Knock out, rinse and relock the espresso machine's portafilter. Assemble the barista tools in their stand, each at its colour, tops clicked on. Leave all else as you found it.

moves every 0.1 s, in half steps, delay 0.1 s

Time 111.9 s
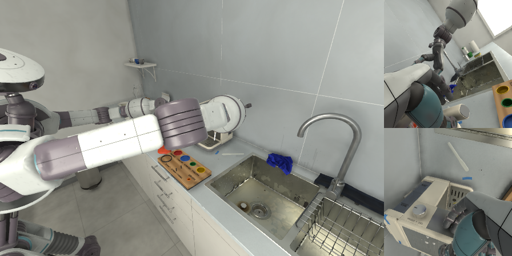C527 R537606493471491595497600509036t521530653i534586655m509586654e492552347 L490633497544587477424550542035t521470653i534414654m509414655e337615531

Rm500504502
hold
R498500499 L499498497
R505500480 L486490504t506495499
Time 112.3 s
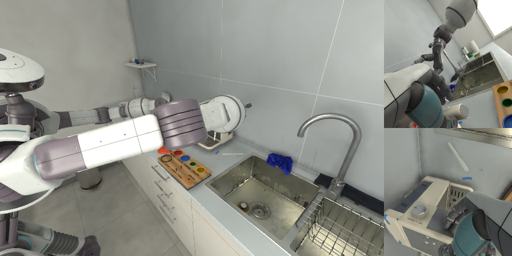C527 R537606493471491595497600509036t521530653i534586655m509586655e492552347 L490633497544587477424550542035t522470653i534414654m509414655e337615531

R513500456502500501500m500504501 L471472511501498504500e474472514
R521498429506504502500m500500499 L456440512507496515500t504496500e474430527
R521494410512506502500m500498499 L449408508514494528500t499501500
R516498393516508503500m500497499e500522390 L444394504517492538500t495504501
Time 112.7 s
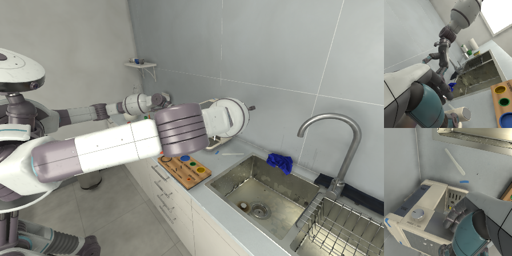C527 R540606484473488596497599511037t521530653i534586655m509589655e492553340 L483626500538590480420543542031t527466653i534414654m509414655e333609534

R516496387518508504500e494522384 L442392503517486542500
R516494387518510504500 L438410508510478537500t496503500
R514496386518510504500 L432434512504470531500
R514494388518510502500 L428460517497462522500t499501500
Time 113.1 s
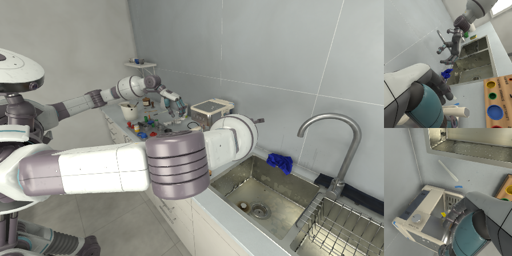C527 R543604461480476595496597523036t521530653i534586655m509587655e491557316 L470607501515598492408517534035t522470653i534414654m509414655e332587538

R514494388518510502500 L426472519492456516500
R514496388518510502500e468540398 L426492519488450511500e423474509
R514494386520508503500e465536405 L425500520487446508500
R514496386520508505500 L423504520485444505500
